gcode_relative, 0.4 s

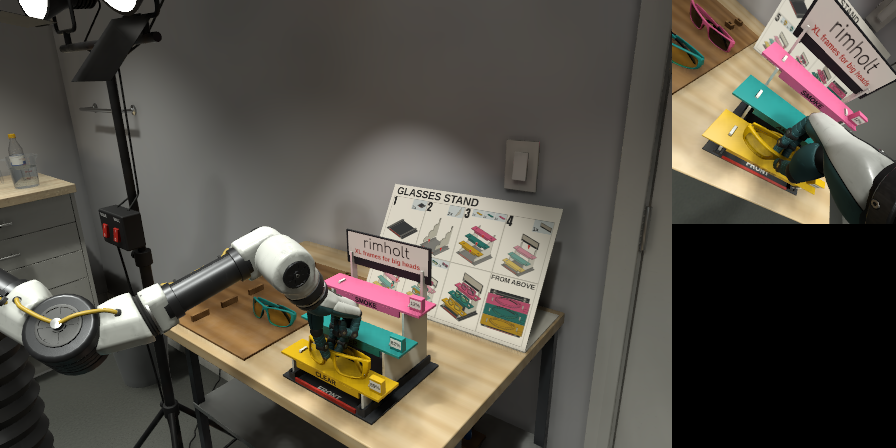R 501 -615 91, -4 0 -100, 100 -3 -4, 4, tips 15 35 125, 24 55 126, 6 55 126, -10 42 57, -22 41 52. Base. Camera -50 -1164 582, 69 65 -31, 67 -74 -5

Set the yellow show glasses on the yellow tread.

G91 G1 X0.1 Y0.2 Z-0.3 A0.0 B0.0 C0.0 S11.4
M100 (thumb) 0.0 -2.0 -0.3
M100 (index) -0.1 5.2 -0.3
M100 (middle) 0.1 4.3 -0.3
